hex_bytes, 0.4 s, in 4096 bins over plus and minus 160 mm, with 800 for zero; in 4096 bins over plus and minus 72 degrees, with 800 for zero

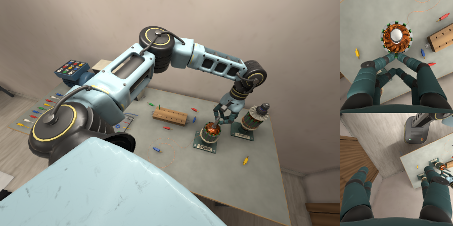R 435 55 -170, 0 100 0, -74 0 67, 112, tips 19 -66 131, 19 66 131, -19 66 131, -19 -66 131. L 231 467 308, -12 99 -12, -67 1 74, 2, tips 18 8 131, 19 -10 131, -19 -6 131, -19 5 130. Base. Head 42 54. Camera 645, 0 81 59, 100 0 0

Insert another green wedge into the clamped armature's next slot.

8008008008008008000008008008008008008008008008008008008007EE8018698018037F3FFF800800800800800800800800800800800800800800800800800
